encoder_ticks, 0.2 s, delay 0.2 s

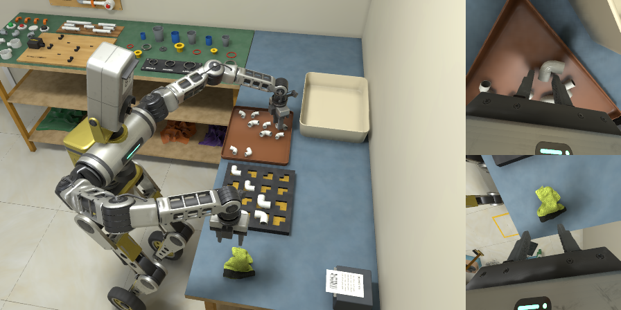R joints 118 17 -119 69 -58 83 -62, 533 -110 184, 0 0 -100, 97 26 0, 55. L joints 102 73 -121 56 -75 75 28, 414 611 29, 0 0 -100, 74 -68 0, 36. Torso joints 360. Base. Camera 855 -704 1292, -31 61 -73, 90 44 -2
3387,2241,693,2829,1391,2987,1340,55,3206,2874,668,2688,1189,2907,2369,36,360,0,0,2048

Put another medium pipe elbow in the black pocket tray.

3386,2241,693,2829,1391,2987,1340,55,3199,2869,667,2684,1190,2904,2370,0,360,0,0,2048
